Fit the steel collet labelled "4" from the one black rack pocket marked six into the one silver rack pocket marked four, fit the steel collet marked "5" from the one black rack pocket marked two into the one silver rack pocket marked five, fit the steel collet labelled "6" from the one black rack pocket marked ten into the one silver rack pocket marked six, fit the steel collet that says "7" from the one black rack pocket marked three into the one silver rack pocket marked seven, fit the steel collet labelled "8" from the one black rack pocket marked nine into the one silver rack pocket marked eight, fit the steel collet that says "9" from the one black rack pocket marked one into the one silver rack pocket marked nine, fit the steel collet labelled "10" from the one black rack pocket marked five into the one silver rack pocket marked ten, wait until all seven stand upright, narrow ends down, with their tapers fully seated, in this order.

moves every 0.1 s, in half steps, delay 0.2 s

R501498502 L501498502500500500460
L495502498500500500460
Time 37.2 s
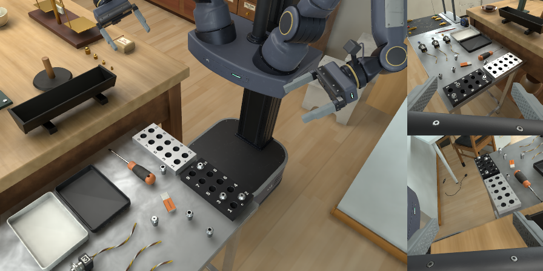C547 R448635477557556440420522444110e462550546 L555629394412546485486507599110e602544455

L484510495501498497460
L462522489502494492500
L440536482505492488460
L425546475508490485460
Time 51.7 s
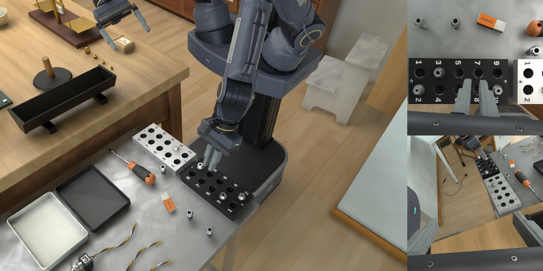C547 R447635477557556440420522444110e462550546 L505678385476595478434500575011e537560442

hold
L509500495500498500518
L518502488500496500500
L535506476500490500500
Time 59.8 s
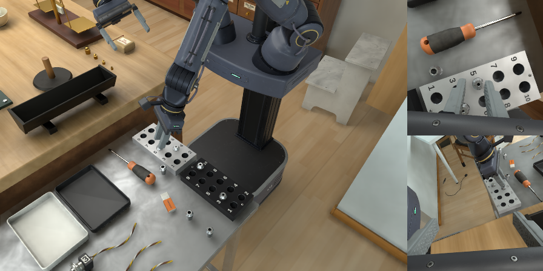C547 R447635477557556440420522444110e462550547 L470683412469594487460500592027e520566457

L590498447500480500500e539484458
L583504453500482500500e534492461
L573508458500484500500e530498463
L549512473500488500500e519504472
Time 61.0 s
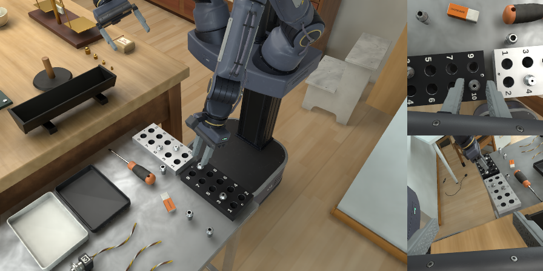C547 R447635477557556440420522444110e462550546 L499683395474595480440501580032e534561443

L503532501
L501526502
L501516502
L503506501
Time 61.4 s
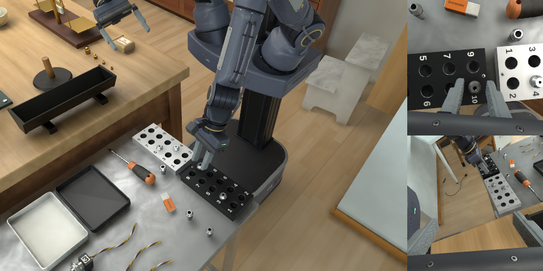C547 R447635477557556440420522444110e462550546 L499689395475595480440501580032e534564438

hold
hold
L501498502500500500482
hold
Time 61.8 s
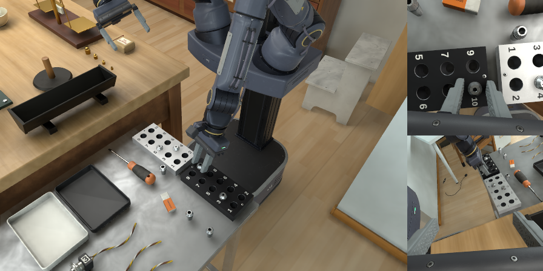C547 R448635477557556440420522444110e462550547 L499692395474595480440501580032e534566436

hold
hold
hold
hold
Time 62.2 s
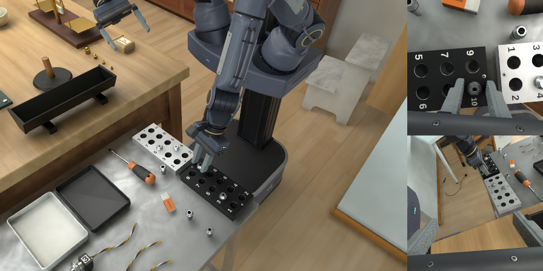C547 R447635477557556440420522444110e462550547 L499692395475595480440501580027e534566436

hold
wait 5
L501486502
L499472503
L497448506500504500500
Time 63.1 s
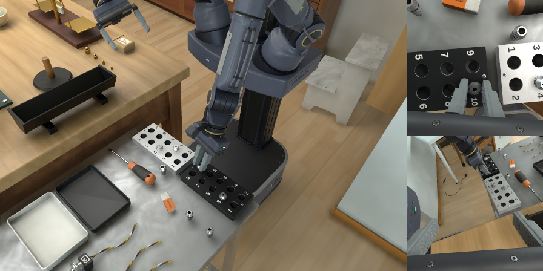C547 R448635477557556440420522444110e462550546 L499692395475595480440501580020e534566436

L487432514500508500500
L462448539500514500500
L439476563500520500500
L425492572500524500500
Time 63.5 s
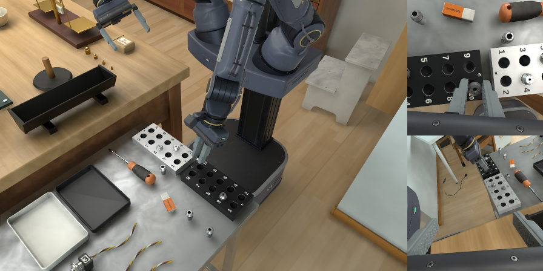C547 R448635477557556440420522444110e462550547 L498682397474595481443500582020e534560445

L425498572501524502500
L432504568501522502500
L440508562501520502500
L465514540500512500500
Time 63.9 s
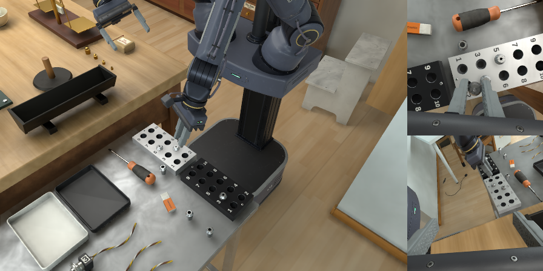C547 R447635477557556440420522444110e462550546 L483679411471595486457500590020e528559455

L484518518500506500500
L495512507
hold
hold
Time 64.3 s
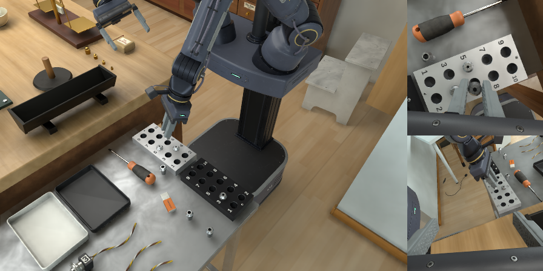C547 R447635477557556440420522444110e462550546 L474682420470595489466500594020e523562459

hold
hold
hold
L504498498
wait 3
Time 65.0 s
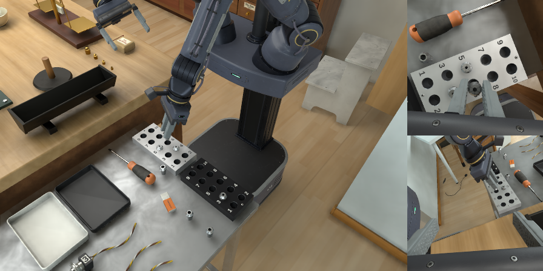C547 R447635477557556440420522444110e462550547 L473682420470595489466500594020e523563459

L502508499
L502516499
L502526499
L502530499
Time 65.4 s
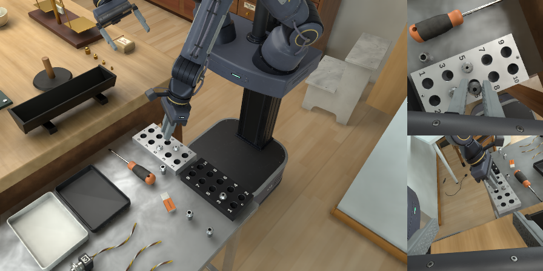C547 R447635477557556440420522444110e462550546 L473684420470595489466500594020e523563458

L503528501
L503522501
L503514501
L503508501500500500514
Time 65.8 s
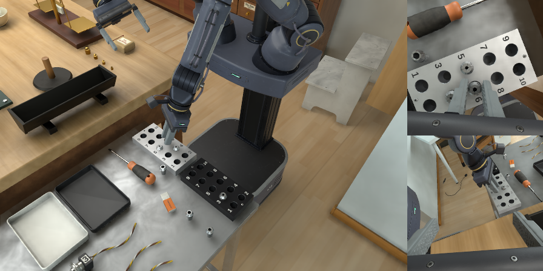C547 R447635477557556440420522444110e462550546 L473690420470595489466500594020e521567454

L503504501500500500507
hold
hold
hold
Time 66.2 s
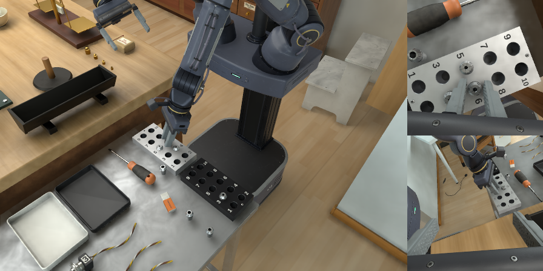C547 R447635477557556440420522444110e462550547 L474692420470595489466500594031e520568453

hold
hold
hold
L501486502
L504470498
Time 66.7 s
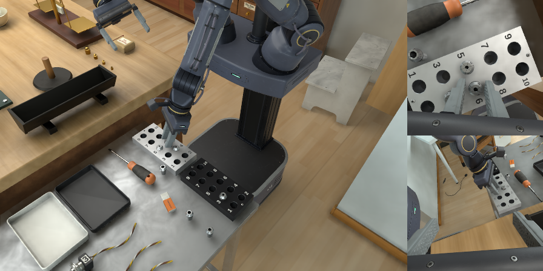C547 R447635477557556440420522444110e462550546 L474692420470595489466500594027e520568453

L514450483499492503500
L529440466501484502505
L548456442500480500500
L561482424500478500500
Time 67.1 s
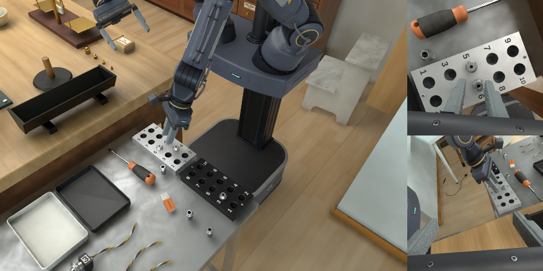C547 R447635477557556440420522444110e462550547 L475684417469594488462500593027e522564455

L571494412500476500500
L570498414500476500500
L571498412498476501500
L570498414498478501500e531506449
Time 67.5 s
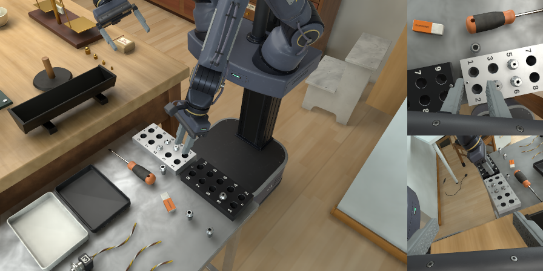C547 R447635477557556440420522444110e462550546 L488680401472595483447499585032e529561451

L571500414498476501500
L571500414500476500500
L565502422500478500500
L559506429498480501500
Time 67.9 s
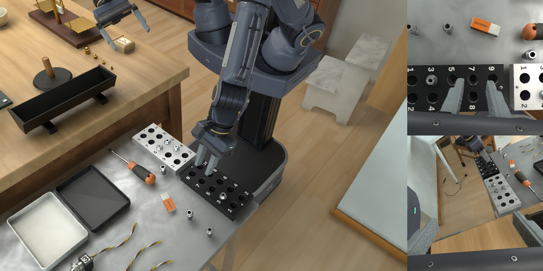C547 R448635477557556440420522444110e462550547 L504680382475594478433500574032e535562440

L540512451498486501500
L522514474500492500500
L510510490500496500500
hold
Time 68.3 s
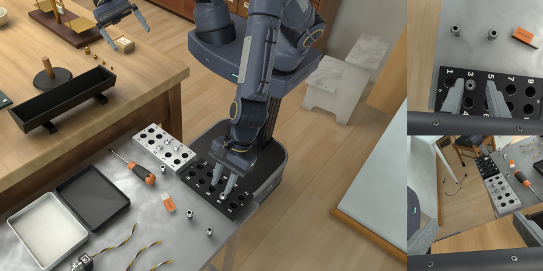C547 R448635477557556440420522444110e462550547 L514682369478594475424499565032e538565432

hold
hold
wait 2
L499498503
hold
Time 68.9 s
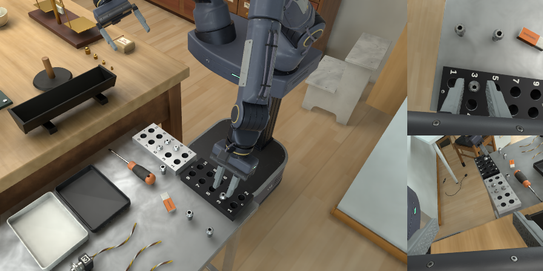C547 R448635477557556440420522444110e462550547 L515683368478594475424499565032e538567431

hold
hold
L504512503
L505524502
L505532502
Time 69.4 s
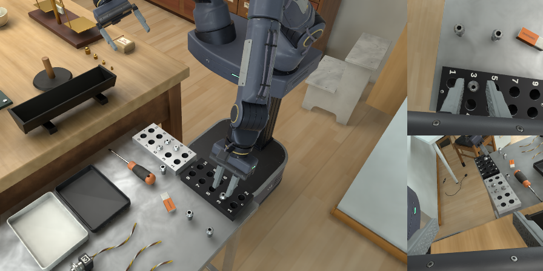C547 R448635477557556440420522444110e462550547 L514683368478594475424500565032e538567431

L503532501
L501524502
L501514502
L501506502
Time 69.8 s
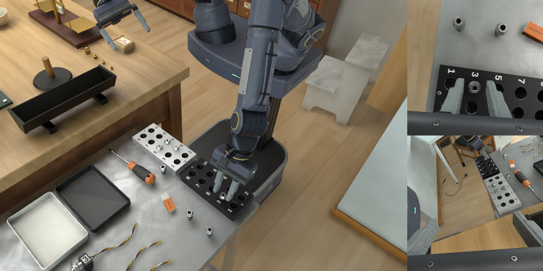C547 R448635477557556440420522444110e462550547 L515690368478594475424500565032e538570427

hold
hold
L503498501500500500482
hold
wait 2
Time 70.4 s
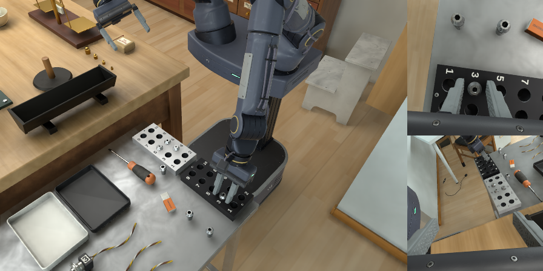C547 R448635477557556440420522444110e462550547 L515692369478594475424500565032e538571426

hold
hold
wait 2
L501486502
L499468503
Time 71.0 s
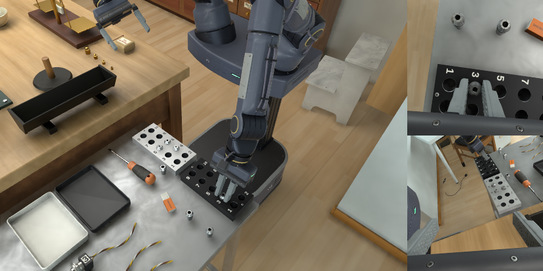C547 R448635477557556440420522444110e462550547 L515692369478594475424500565020e539571426

L493446508500504500500
L482432521500510500500
L456450544500516500500
L432478568500522500500
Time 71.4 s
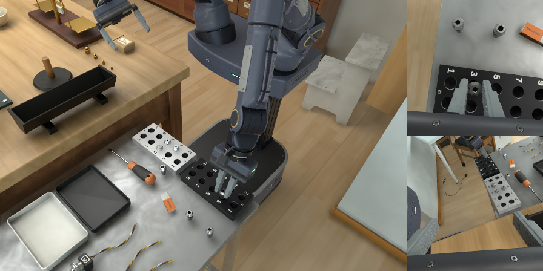C547 R448635477557556440420522444110e462550547 L514685369478594475424500566020e538567430

L423494576499524498500
L420498580500524500500
L424500578500522500500
L422498579500524500500
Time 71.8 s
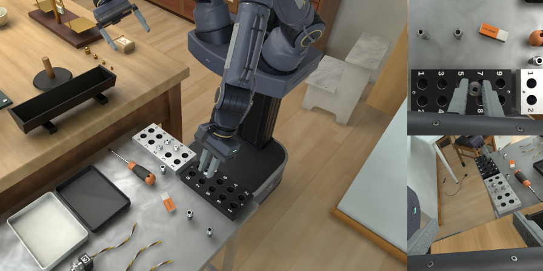C547 R448635477557556440420522444110e462550547 L501679382475594478435500576020e534562441

L422498579500524500500
L421498577501524502500
L424500578501524502500
L424500578500524500500
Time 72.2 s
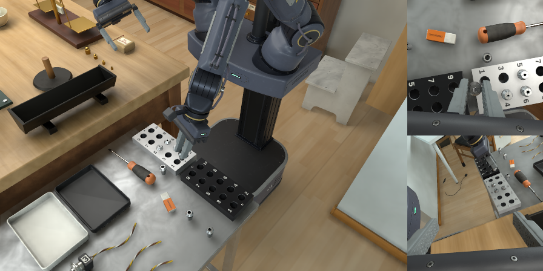C547 R447635477557556440420522444110e462550547 L484679399472594483450500586020e527562450

L426502574500522500500
L436508567500518500500
L459516542501514502500
L483518518
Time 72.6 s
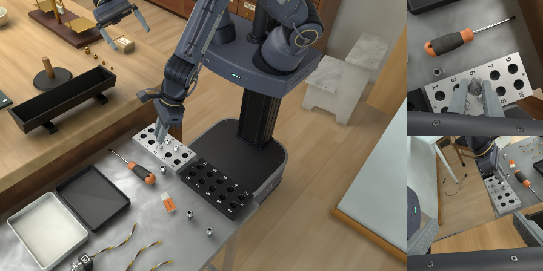C547 R447635477557556440420522444110e462550547 L467679415469594488465500594020e520565460

L496512505501502502500
hold
L503500501
hold
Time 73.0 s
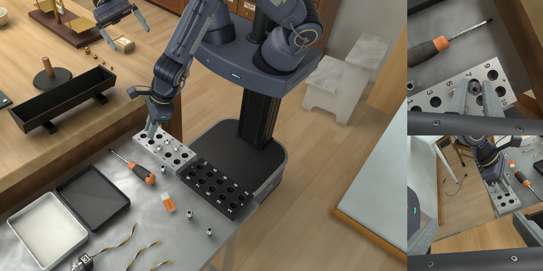C547 R447635477557556440420522444110e462550547 L461683421468594491471500596020e517568462

hold
L504506498
L504514498
L502524499
L502528499
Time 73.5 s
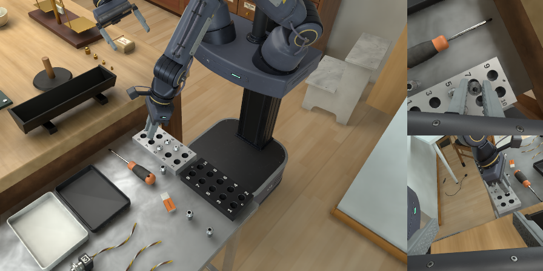C547 R447635477557556440420522444110e462550547 L461684421468594491471500596020e517568461

L502526499
L504522498
L503514501
L503508501498500501515
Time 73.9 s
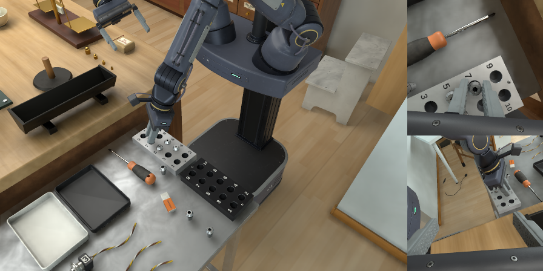C547 R447635477557556440420522444110e462550547 L461689420468594491471500596020e515572458

L503504501497500499507
hold
hold
hold
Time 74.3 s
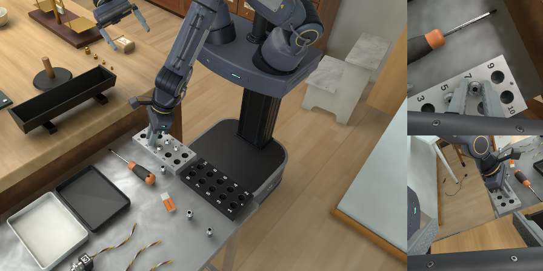C547 R447635477557556440420522444110e462550547 L461692421468594490471501596020e514573458

hold
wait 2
L503486501
L504470498
L511450483501494502500
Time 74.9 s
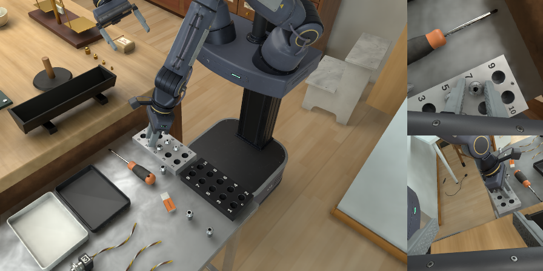C547 R447635477557556440420522444110e462550547 L461692420468594489471501596027e514573458

L523442463501488502505
L536458437500484500500
L549478414500480500500
L557494403501478502500
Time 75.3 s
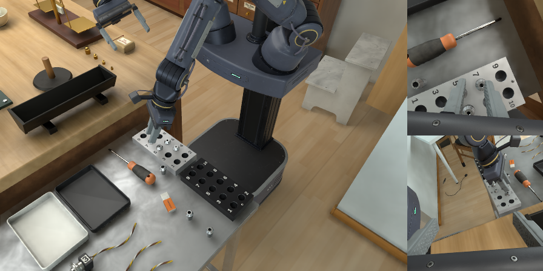C547 R447635477557556440420522444110e462550547 L463683416468594489467500594027e518568460

L555500404501480502500
L555498404498480501500
L556498406498480501500
L556498406498480501500
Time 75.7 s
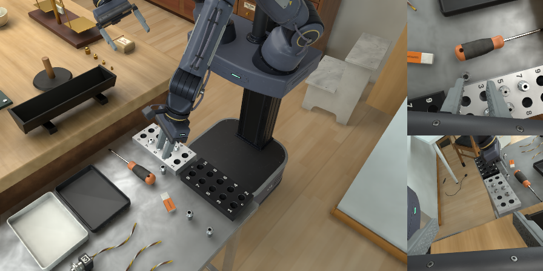C547 R447635477557556440420522444110e462550547 L474680397470594484453500588032e522568450

L557500403500480500500
L554500407500480500500
L557500403498480501500
L557500403499480503500
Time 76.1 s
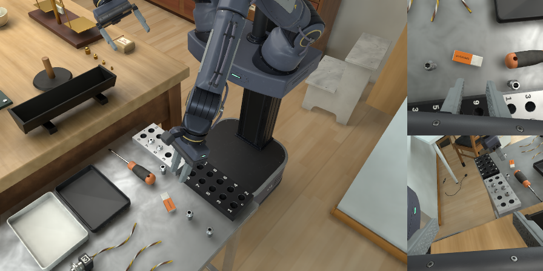C547 R447635477557556440420522444110e462550547 L486680376472594479440500580032e525571440

L555500404499480503500
L552504411498480501500
L545508423498482501500
L531516449498488501500
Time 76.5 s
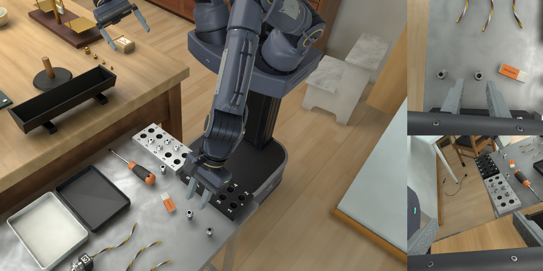C547 R448635477557556440420522444110e462550547 L498681355475593475429499570032e529577429

L515520478500494500500
L504512495500496500500
hold
L501498502
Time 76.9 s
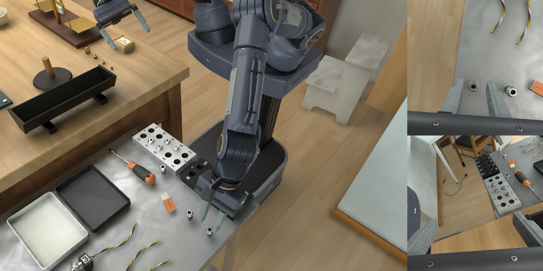C547 R448635477557556440420522444110e462550547 L504684343477593473423499563032e531584423

hold
L501500502
L501510502
L504520503
L503528501
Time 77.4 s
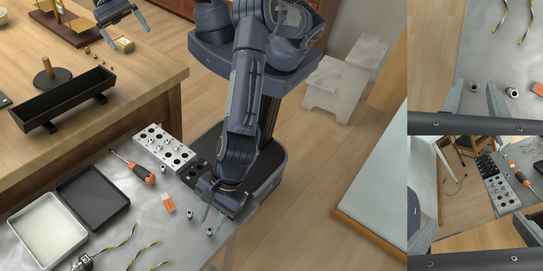C547 R448635477557556440420522444110e462550547 L504685343477593472422499563032e530585422

L503530501
L501522502
L501512502
L501506502
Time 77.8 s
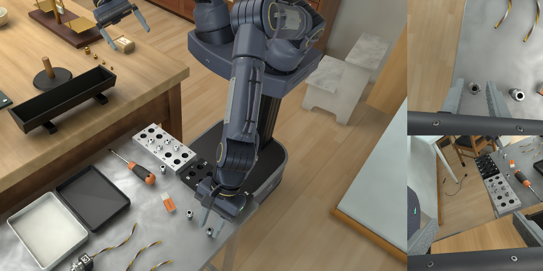C547 R448635477557556440420522444110e462550547 L505691343477593473422499563032e530588421

hold
hold
L503498501500500500482
hold
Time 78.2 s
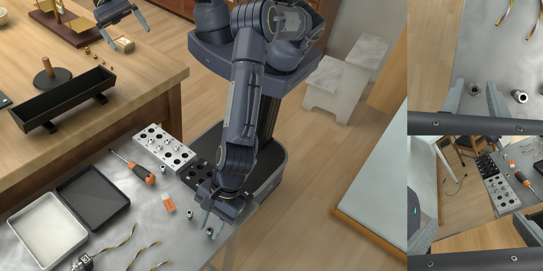C547 R448635477557556440420522444110e462550547 L505693343477593472422499563032e530589420

hold
L501498502
hold
hold
hold
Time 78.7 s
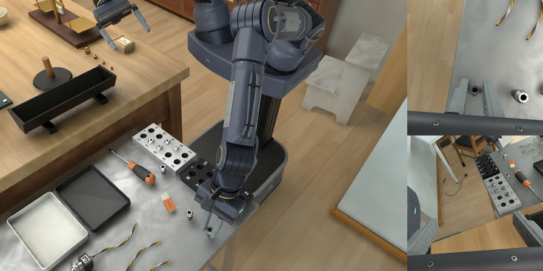C547 R448635477557556440420522444110e462550547 L505693343477593472422499563020e530589420

hold
L501486502
L501470502
L500446504500504500500
L496430514500508500500
L482444546500512500500
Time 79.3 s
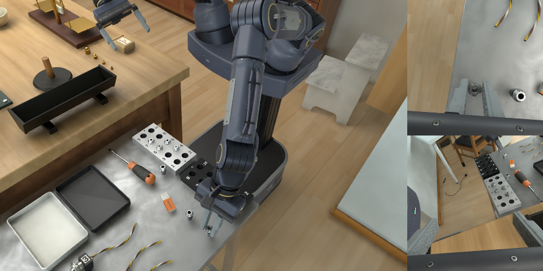C547 R448635477557556440420522444110e462550547 L505690343477593472422499563020e530587421

L466468580500518500500
L457486596500520500500
L458494598500520500500
L458500598500520500500
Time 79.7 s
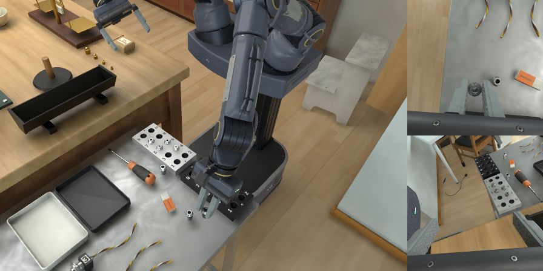C547 R448635477557556440420522444110e462550547 L500679352475593474428500569020e531577428

L458500598500520500500
L459500597500520500500
L459498600500520500500
L459498597502520499500
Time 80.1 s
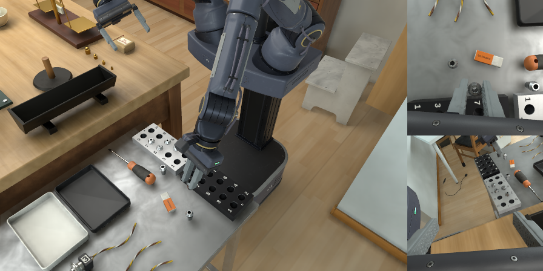C547 R448635477557556440420522444110e462550547 L491679373471593478439500579020e529569438

L458500595502520499500
L458500595500520500500
L459498597500520500500
L459498597500520500500
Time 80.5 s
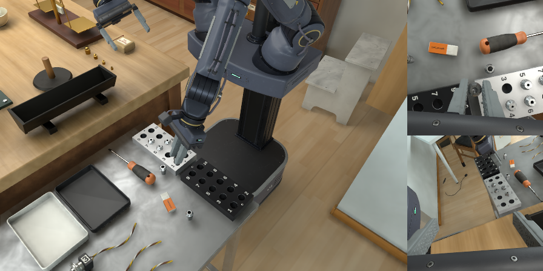C547 R447635477557556440420522444110e462550547 L481679394469593483452500588020e527564447

L460500599500520500500
L462504589500518500500
L468510576500516500500
L481516549501510502500
